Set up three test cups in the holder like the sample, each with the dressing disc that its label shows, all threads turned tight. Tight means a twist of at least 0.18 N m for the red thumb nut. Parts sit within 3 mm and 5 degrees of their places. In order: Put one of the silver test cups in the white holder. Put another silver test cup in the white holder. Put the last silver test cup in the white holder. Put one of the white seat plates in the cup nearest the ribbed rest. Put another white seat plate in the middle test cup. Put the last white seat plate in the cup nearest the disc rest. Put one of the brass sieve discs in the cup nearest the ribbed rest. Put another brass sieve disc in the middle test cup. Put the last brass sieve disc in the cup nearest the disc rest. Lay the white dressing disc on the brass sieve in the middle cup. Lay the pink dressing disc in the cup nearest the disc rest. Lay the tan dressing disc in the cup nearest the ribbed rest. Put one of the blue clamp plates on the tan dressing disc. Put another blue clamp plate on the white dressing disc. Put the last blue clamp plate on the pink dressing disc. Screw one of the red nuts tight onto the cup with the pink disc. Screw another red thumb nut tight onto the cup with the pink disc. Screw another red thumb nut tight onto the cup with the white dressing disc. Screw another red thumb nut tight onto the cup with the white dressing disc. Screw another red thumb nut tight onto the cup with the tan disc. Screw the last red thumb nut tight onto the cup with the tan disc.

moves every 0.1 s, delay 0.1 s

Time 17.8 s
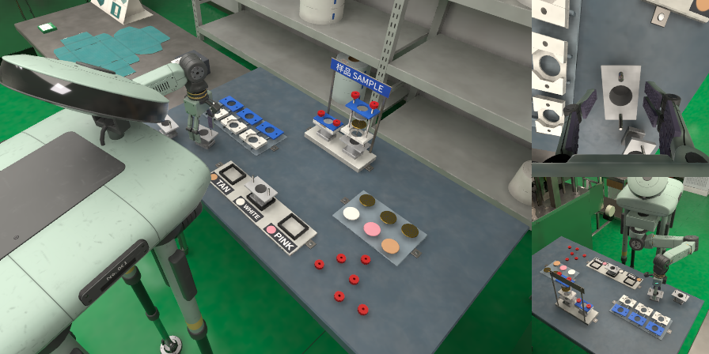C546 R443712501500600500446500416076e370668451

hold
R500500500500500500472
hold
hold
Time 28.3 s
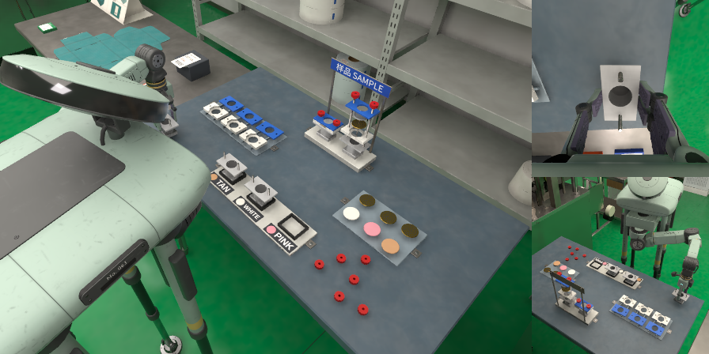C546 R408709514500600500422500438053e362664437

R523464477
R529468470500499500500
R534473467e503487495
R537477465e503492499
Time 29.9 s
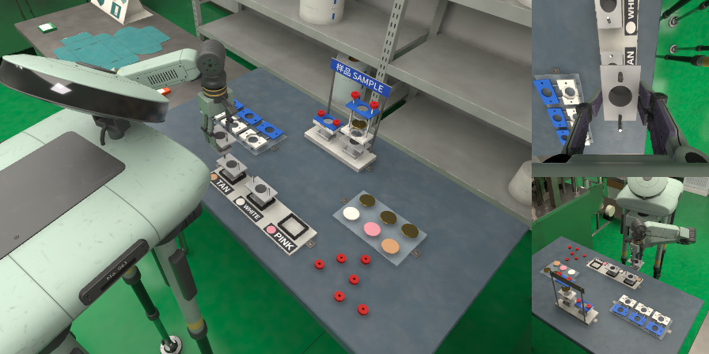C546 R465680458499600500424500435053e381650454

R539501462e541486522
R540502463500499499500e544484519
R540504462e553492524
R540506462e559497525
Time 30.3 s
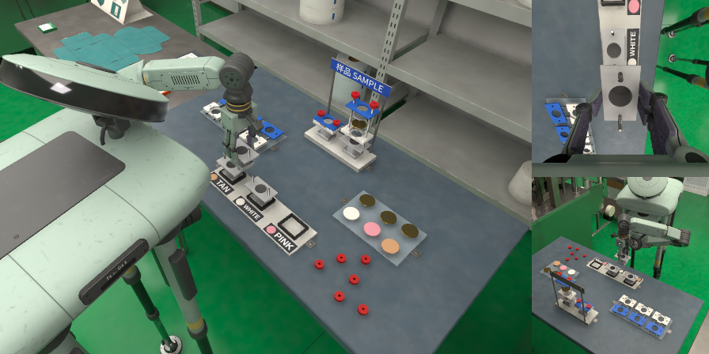C546 R480680443499600500424500435053e399644464

R540509463499499500500e563501523
R539511463e568506521
R538515463e571511517
R537519465e567513511
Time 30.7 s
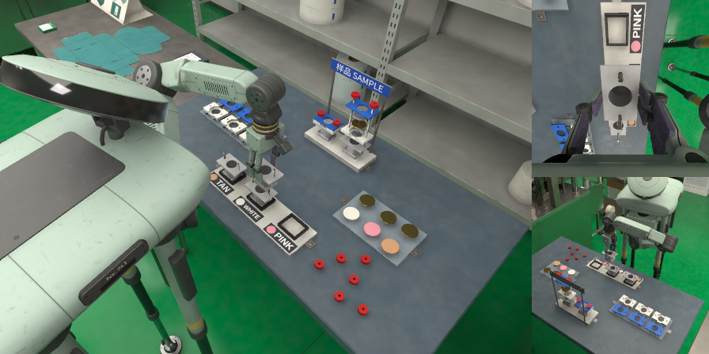C546 R499684425499600500425499433053e426644473

R535525467e563515506
R530530471499499499500e556522505
R523534479e542522504
R515533487e524516502
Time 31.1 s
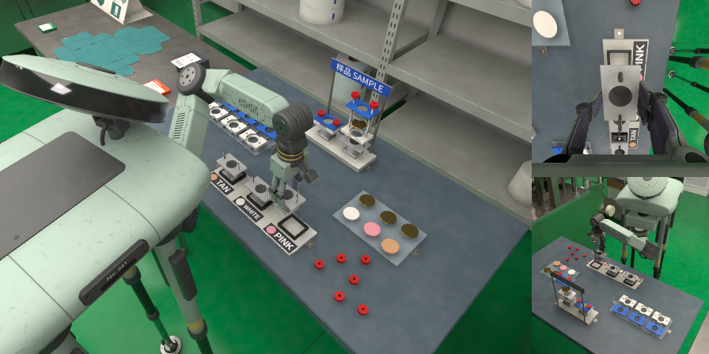C546 R513694411499600500426499433053e453650476

R506524494500500499500e509509502
R502516498
R501507500
hold
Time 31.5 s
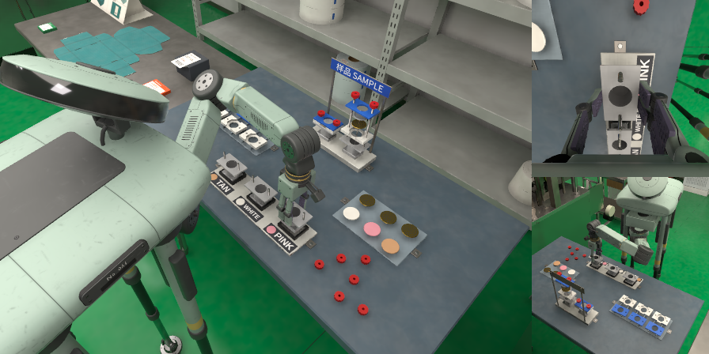C546 R517705408500600500426500433053e460655477

R500500500
hold
hold
R500501500
R500503500
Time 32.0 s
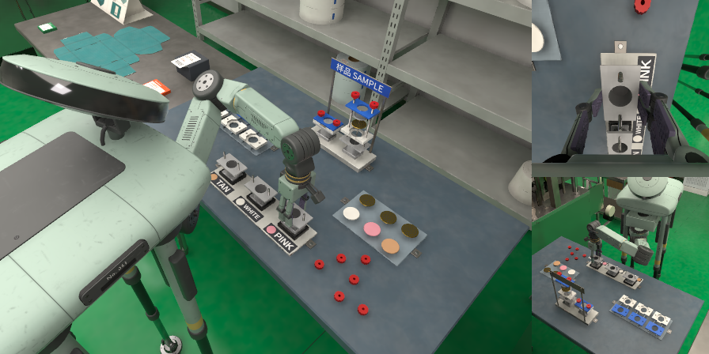C546 R517706408500600500426500433053e460655477

R500504500
R500504500
R500503500
R500503500
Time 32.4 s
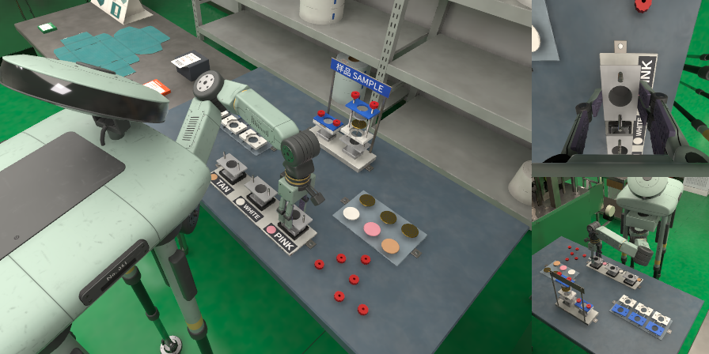C546 R517708408500600500426500433053e460656477

R500504500
R500504500
R500503500
R500502500
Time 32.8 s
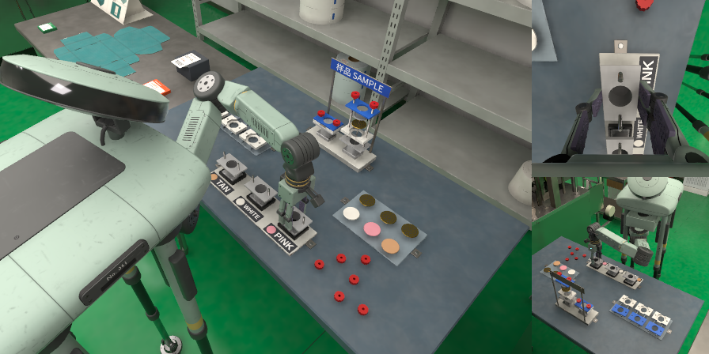C546 R517710408500600500426500433053e460656478

hold
R500500500500500500513
hold
hold
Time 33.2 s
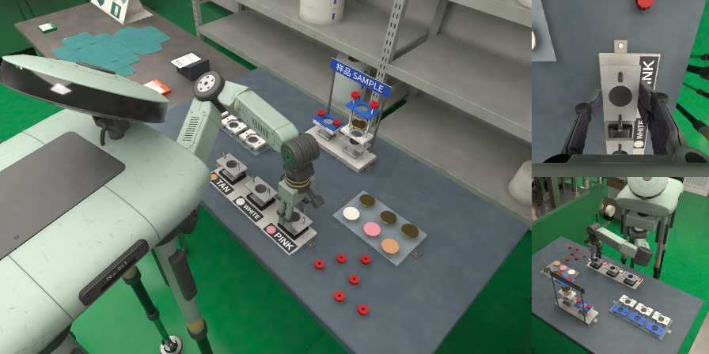C546 R517710408500600500426500433057e460657478

hold
hold
hold
R499493501
R498485504500500500496
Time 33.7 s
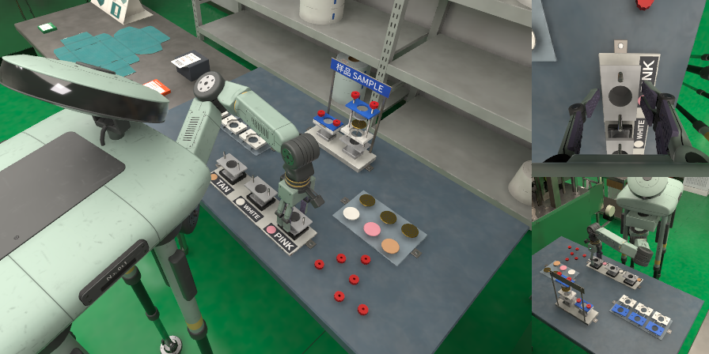C546 R517710408500600500426500433066e460657478

R494477515
R489472527
R483475538
R479481546
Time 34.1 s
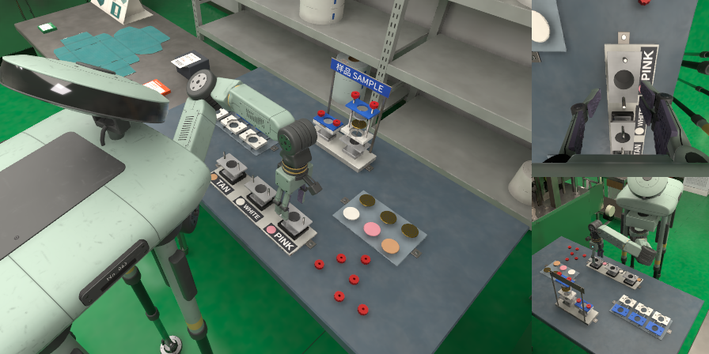C546 R515701414500600500426500433062e454656479

R478487551e449509506
R478492550e448504501
R477495552e445500496
R478497551e448496491
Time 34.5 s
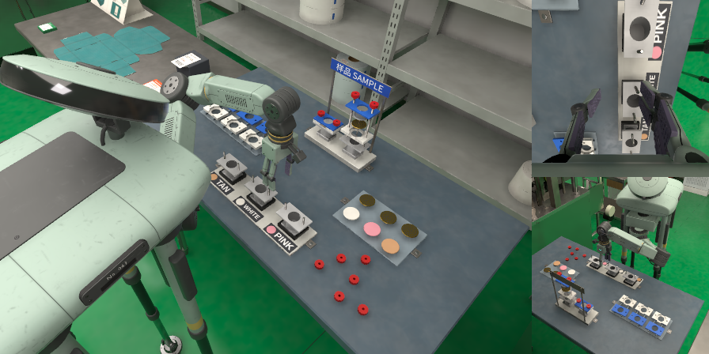C546 R505695434500600499426500433062e432660481

R478500552e450494487
R477501552e457498487
R477503552e461496485
R478504550e469501488
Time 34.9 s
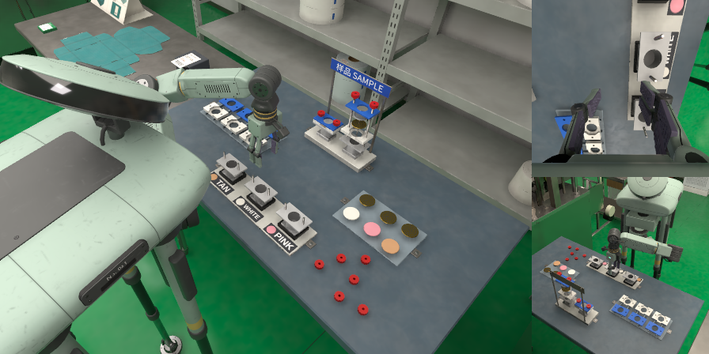C546 R496694457500600499426499433062e411659477

R478505551e476507492
R478506551e477500489
R478507552e480499490
R478508551e486506495
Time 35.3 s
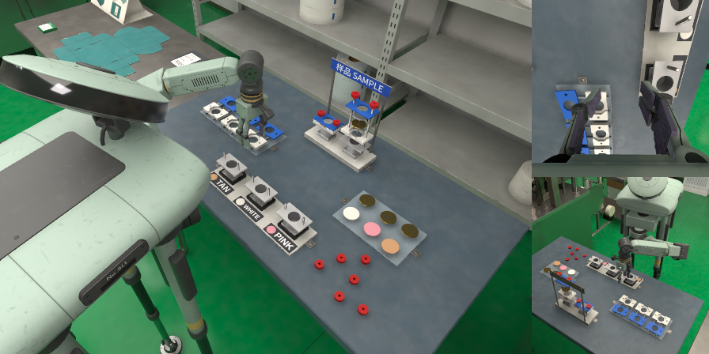C546 R486696478500600499426499433062e399660472

R479510550e490510498
R479511550e492500495
R479513551e495497496
R480514549
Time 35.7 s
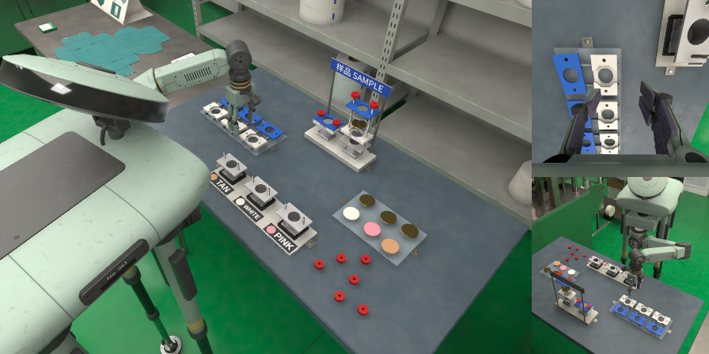C546 R476700500500600499426499433062e394662470

R483515542
R486516534
R492514523
R497511513
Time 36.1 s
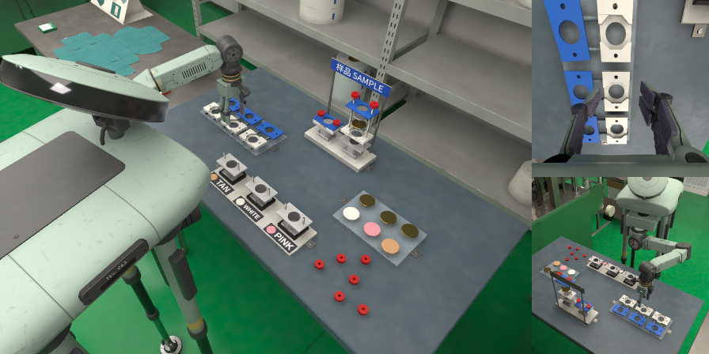C546 R468706518500600499426499433062e394665471

R500507505
hold
hold
hold
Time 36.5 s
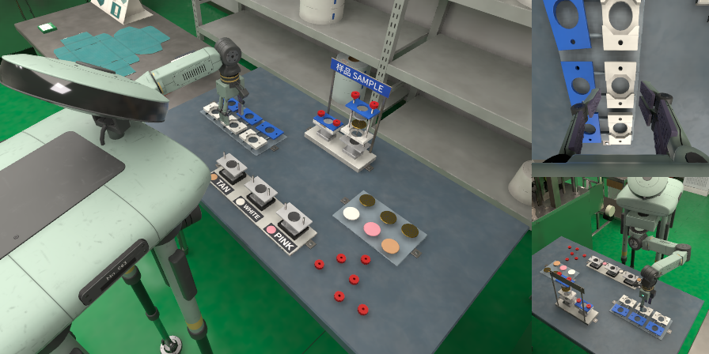C546 R467710521500600500426500433062e394666472

R500504500
R500509499
R501515499
R501517500
